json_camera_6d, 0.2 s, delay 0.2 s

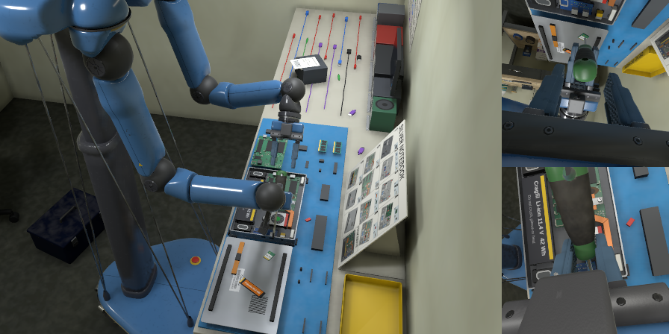R 81 103 1552, 14 12 98, 98 13 -16, 27. L 97 -12 1559, -13 99 -4, 98 13 -16, 50. Base. Camera 1259, -1 -74 -67
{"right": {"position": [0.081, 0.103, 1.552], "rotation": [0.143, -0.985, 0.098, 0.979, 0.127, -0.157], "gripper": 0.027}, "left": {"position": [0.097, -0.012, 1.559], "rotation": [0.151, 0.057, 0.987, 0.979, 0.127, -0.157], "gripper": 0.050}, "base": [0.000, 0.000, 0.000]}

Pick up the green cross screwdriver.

{"right": {"position": [0.081, 0.103, 1.552], "rotation": [0.143, -0.985, 0.098, 0.979, 0.127, -0.157], "gripper": 0.018}, "left": {"position": [0.096, -0.002, 1.559], "rotation": [0.149, 0.063, 0.987, 0.979, 0.127, -0.156], "gripper": 0.050}, "base": [0.000, 0.000, 0.000]}
